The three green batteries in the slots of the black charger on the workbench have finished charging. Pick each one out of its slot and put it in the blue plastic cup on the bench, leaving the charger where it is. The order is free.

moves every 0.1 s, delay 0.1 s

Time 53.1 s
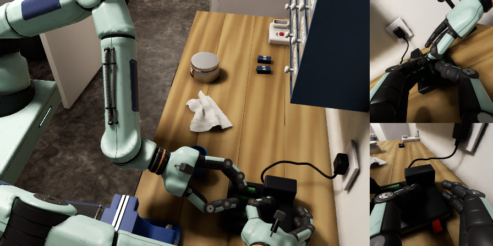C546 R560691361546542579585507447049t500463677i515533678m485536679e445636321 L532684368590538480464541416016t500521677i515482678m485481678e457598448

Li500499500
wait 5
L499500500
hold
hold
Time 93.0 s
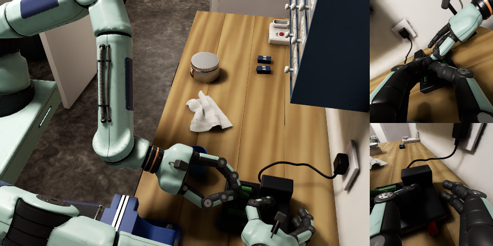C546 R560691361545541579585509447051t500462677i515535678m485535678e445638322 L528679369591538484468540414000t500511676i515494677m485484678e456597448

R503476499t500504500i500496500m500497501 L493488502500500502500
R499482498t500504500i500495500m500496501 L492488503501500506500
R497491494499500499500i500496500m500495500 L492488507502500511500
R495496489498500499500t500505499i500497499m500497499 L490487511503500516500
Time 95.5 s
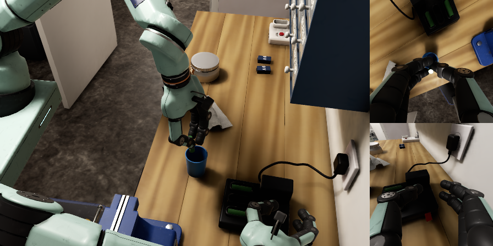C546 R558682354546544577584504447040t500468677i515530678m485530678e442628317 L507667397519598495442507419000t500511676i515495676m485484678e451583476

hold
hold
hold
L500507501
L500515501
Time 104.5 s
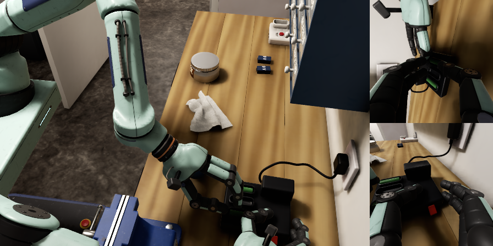C546 R557691353549540577583505444043t500467677i515530678m485535679e440632313 L527682362574559468435575490024t500526677i515480678m485479678e456594458

Rt500507499i500494499m500490498 L514492499t500472489
Rt500510498i500494499m500490498 Lt500499500
Rt500511498i500494499m500488498 Lt500517507
Rt500509498i500497499m500489498 Lt500520508
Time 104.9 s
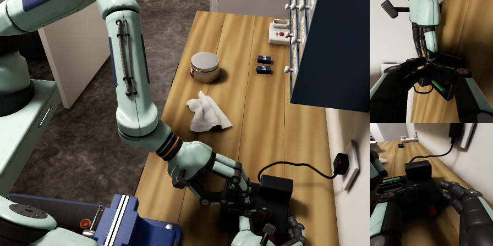C546 R555691354549540577583506444041t500468676i515526677m485536678e440631313 L531679362576557468437577489000t500500668i515480678m485479678e457594457

Rt500507498i500501500m500490498 Lt500514505
Rt500505499m500491499 L502502500t500507502
Rt500503499i500504501m500492499
hold
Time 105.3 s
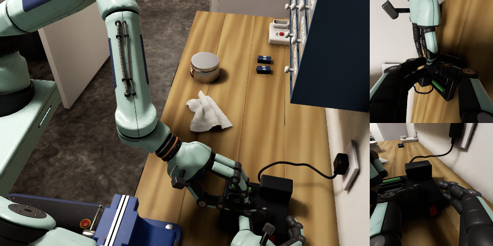C546 R555691354549541577583507444039t500469676i515524677m485537678e440631313 L531679362576556468438578489018t500520676i515480678m485479678e457594457

hold
Rt500504499m500491498 L502501499
Rt500506499i500498499m500490498
R499517499t500507498m500489498 L498500500
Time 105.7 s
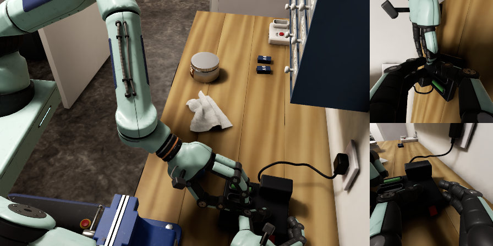C546 R555691354549541577583507444041t500469676i515526677m485537678e440630313 L531680362577556468438578489019t500522677i515480678m485479678e457595457

R500516498i500497499 L492497502
R501515498t500508498m500489498 L488496503
R502514498m500489498 L487498503
R502513498t500510498i500499500m500489498 L489501502
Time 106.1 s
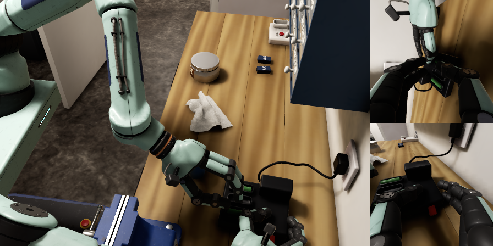C546 R555691354549541577583507444040t500468676i515524676m485536678e440631313 L528678363577556468439578489019t500522677i515480678m485479678e456592458

R502513498 L492503501
Rt500509498 L495504501
hold
Rt500507499i500501501m500492499
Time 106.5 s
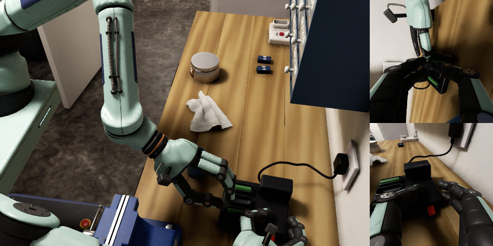C546 R556691354548541577583507445038t500468676i515523676m485534678e441632314 L523679364576556467439578489019t500522677i515480678m485479678e455591459

Rt500506499m500493499
Ri500502500
R501513499t500505499i500502500m500494499
Rt500504499i500502500m500495499 L502502499
L504505499
Rt500506499m500494499 L506509499
Rt500507499i500499500m500493499 L506510500
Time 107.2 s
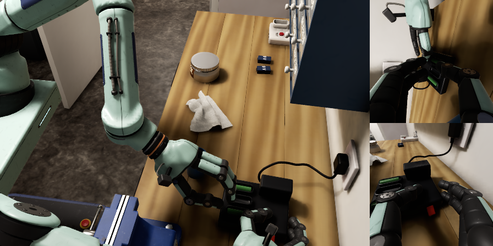C546 R556691354548541577583507445040t500468676i515525677m485534678e441632314 L524680364576556468438578489019t500522677i515480678m485479678e455592458

Rt500508499i500498500 L504509500
L502508500
R500514499i500499500 L502507499
R500515499t500507499 L506506499
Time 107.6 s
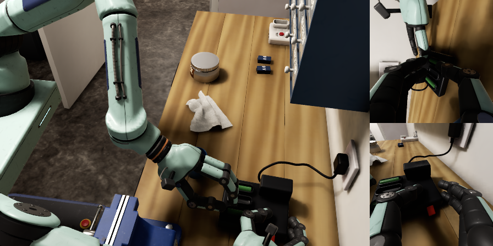C546 R556691354548541577583507445039t500468676i515524677m485534678e441632314 L525683364576556468438578489019t500522677i515480678m485479678e457594458

R500517499t500505499i500501500m500494499 L509506498
R499517500t500504499i500502500m500495499 L510505498t500503501
R497518500t500503500i500503501m500496499 L511504498t500505502
R496518500t500502500 L512504498t500506502
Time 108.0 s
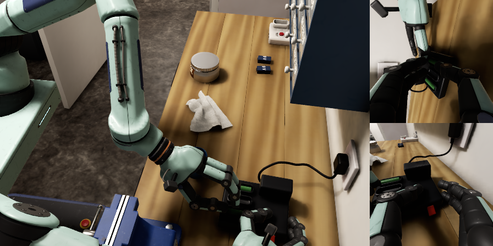C546 R556691354549541577583507444038t500469676i515525677m485535678e440632314 L527684363576556467438578489016t500518675i515480678m485479678e457596457

R496519500t500502500m500493499 L513504498
R496519500 L514504498500500499500t500506503
R496519500 L514504498
R496519500 L514503498
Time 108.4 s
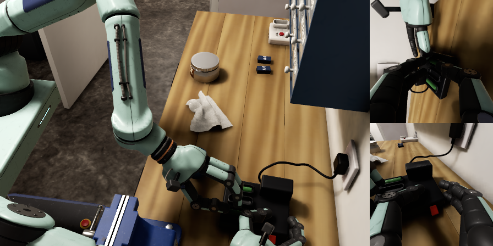C546 R555691354549541577583506444038t500473675i515527678m485540679e440631313 L528683363575557467437577490019t500521675i515480678m485479678e457596458

R496519500 L514503499
Rt500500501i500499500m500486498 L513503499
R497519499t500501500i500498499m500484497 Lt500501502
hold
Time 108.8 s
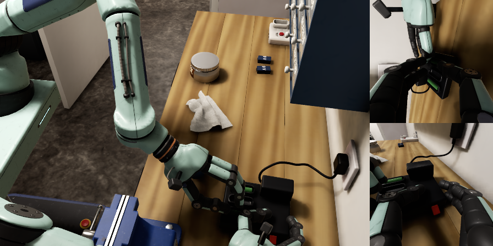C546 R555691354549541577583505444039t500474675i515527678m485543680e439630312 L528682363575557467437577490023t500525677i515480678m485479678e457595458

Lt500499501
Lt500498501
L511504499t500497501
L511503499
L511502499t500496500
Ri500499500 L511501498t500495499
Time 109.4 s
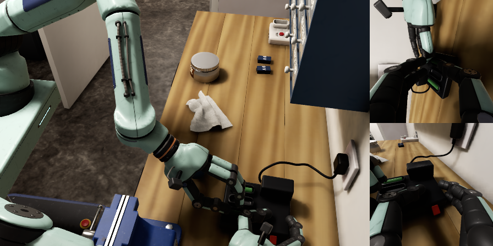C546 R555691354549541577583505444038t500474675i515525677m485544680e439630312 L528682363575558467437577490024t500526678i515480678m485479678e457595458

Rt500501500 L511501498t500494499
Rm500483497 L510500499t500493499
L510500499t500492498
L510499499t500491498
Lt500490497
L510498499t500489497
Lt500488496
Lt500487496
Lt500486496
Lt500485496
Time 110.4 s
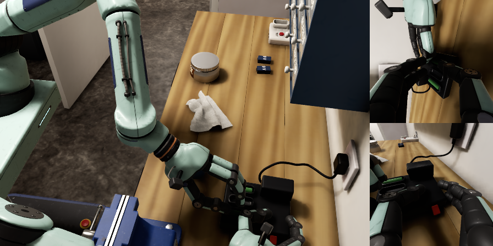C546 R555691354549541577583505444037t500474675i515524677m485544679e439630312 L529681362575558467436577490025t500527678i515480678m485479678e457595458

Ri500501500m500484497 Lt500484495
L510498499t500483495
L511497498t500483494
Lt500482494
Ri500499500m500483497 L511497499
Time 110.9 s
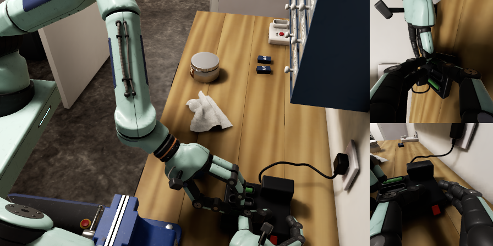C546 R555691354549541577583505444038t500474675i515525677m485544679e439630312 L529681362575558467436576490023t500525677i515480678m485479678e457595458

Rt500501500m500482497 L511497500t500483495
Rt500501500
Ri500499500m500481497 Lt500499501
Lt500508505
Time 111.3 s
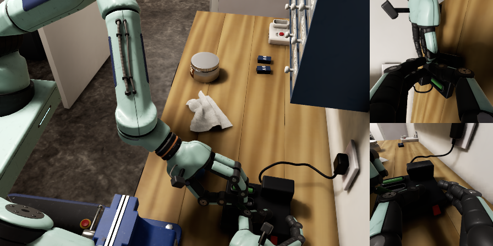C546 R555691354549541577583505444037t500474674i515524677m485544679e439630312 L530679362576557467438577490002t500504669i515480678m485479678e457594458

Rm500482497 L504504499t500514507
R499518499 L503502500t500518508
R501518498 L503501500t500521509
R503517498t500501500 L504500500t500521508
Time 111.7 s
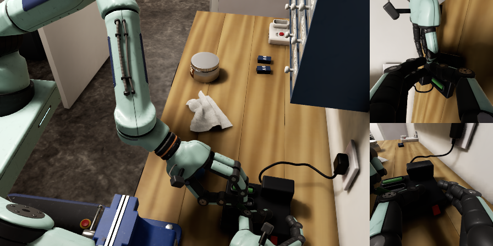C546 R555691354549541577583505444037t500474675i515523677m485543679e439630312 L530679363576556467439578489007t500509671i515480678m485479678e457594458

R503516498 L505499500t500520507
R504514498i500501500 L507498499t500515505
R504512498 L507498499
L506498499t500500501
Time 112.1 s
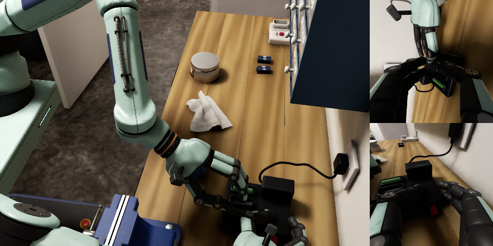C546 R556691353548541577583506445038t500470675i515524677m485538679e441632314 L530677362576556467438578490030t500533680i515480678m485479678e456593458

Rt500504500m500489498 Lt500495499
Ri500501500m500490498 Lt500492498
Rt500503500m500491498 Lt500490497
Lt500490497
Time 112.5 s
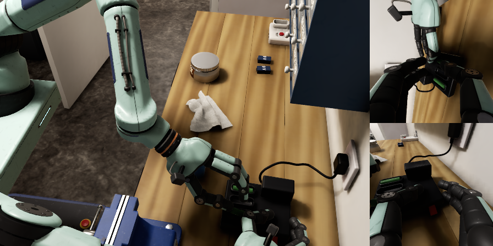C546 R557691353548541577583506445038t500470676i515525677m485537679e441633315 L530677362576557467438577490029t500531679i515480678m485479678e456592459

R501512500t500502500i500502501m500492499 Lt500491498
R501511500 L504501498500499499500t500493498
R501510500 L503501497t500495499
R501509500t500502500 L503501497t500498500
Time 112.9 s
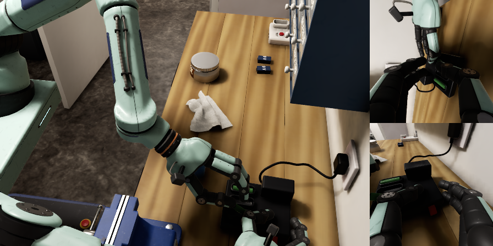C546 R557691353548542577583506445039t500470676i515526678m485537679e441633315 L530676362576556468438578489018t500520676i515480678m485479678e456592458

R501508500t500501500i500501500m500493498
Rm500494498 L503501500t500502501
Rt500500501i500502500 Lt500503501
Rt500501500m500495499 Lt500504501
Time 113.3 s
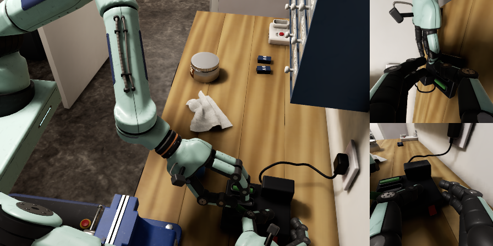C546 R557691353548542577583506445040t500469676i515527678m485536679e441632315 L531676361576556468438578489015t500517675i515480678m485479678e455592457

R501508501i500500499m500494499 Lt500505502
Rt500502500i500499500 Lt500505502
R501507500m500493499 L506500501501500503500t500505502
R502506500t500503499i500498500 L510497501502500506500
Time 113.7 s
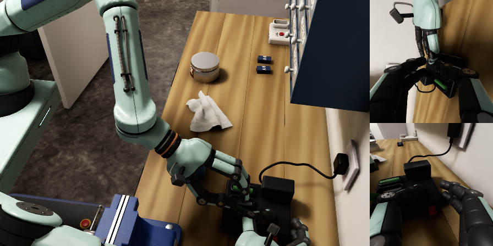C546 R557691353548542577583506445040t500469676i515527677m485536679e441632315 L530676361576557468438578489018t500520676i515480678m485479678e455592457

R503504500m500493498 L512495501502499507500t500504501
R504501499t500502500i500499500 L512496500501499507500
R504498497i500501500m500494498 L513496500501500506500t500503501
R504494494t500501500m500495499 L513497500501500506500
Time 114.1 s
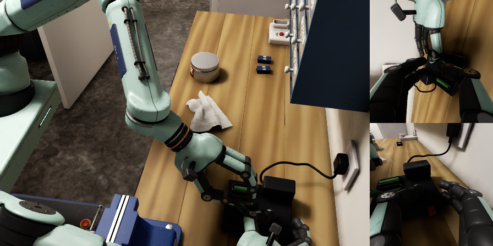C546 R558691353548543576583506445038t500470676i515526677m485535679e442633316 L534673362570565470430571491020t500523676i515480678m485479678e455591458

R502489492i500502500m500496499 L511498500501500506500
R499486490500499499500t500501500i500500499m500495499 L509499499501500505500
R493488489499495497500t500507498i500495499m500491498
R487491489499491494500t500516495i500488497m500486497 L502501499
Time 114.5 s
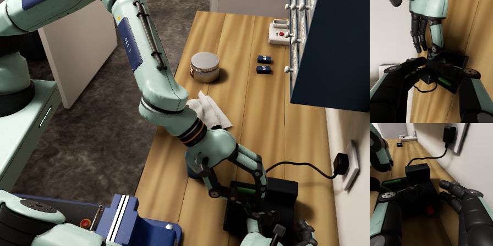C546 R558686349548543577584504446035t500471676i515527677m485531678e442633316 L538672362565570471425565492021t500523677i515480678m485479678e456593457

R480492492500488492500t500519493i500485496m500484496 Lt500501501
R476493495501487491500t500496503i500503502m500502502
R474495498501487490500t500491505i500506503m500506503
R473496501501487489500t500488505i500509503m500506503
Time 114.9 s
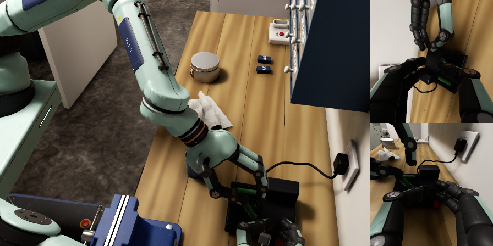C546 R549683346539538584592493460015t500482674i515519676m485521676e440634313 L538672362565570471425565492021t500524677i515480678m485479678e456593457

R473498504502487489500i500503501 Lt500499500
R475500507502487489500
R481503509502489491500 Lt500498499
R488503511502492493500 Lt500499499
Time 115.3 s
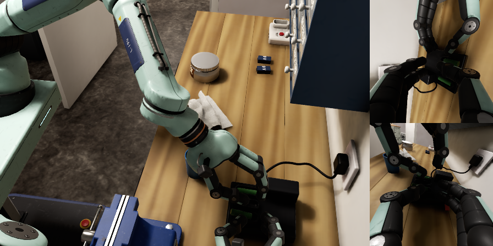C546 R538682348529530591595479477028t500474676i515524678m485524678e437634307 L538672362565570471425566492021t500523677i515480678m485479678e456593457

R495503507502495496500
R498501503
hold
hold
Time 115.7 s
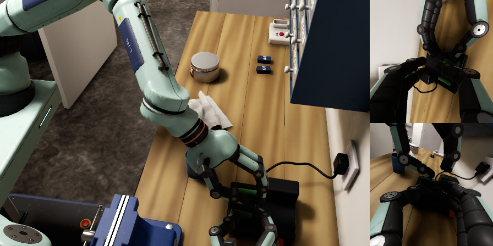C546 R536683351525527593595474482028t500474676i515524678m485524678e437637307 L538672362565570471425566492020t500522677i515480678m485479678e456593457

R500500500
hold
hold
L499499500
hold
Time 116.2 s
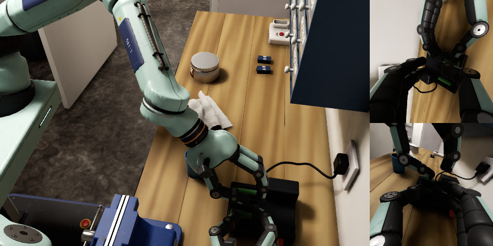C546 R536683351525527593595475482028t500474676i515524678m485524678e437637307 L538672362565570471425566492020t500522677i515480678m485479678e456593457

hold
hold
R503499498499503502500 L498500500498497500500t500499500i500501500m500501500
R506499496498506505500 L495500501495493499500t500496499i500503499m500503499
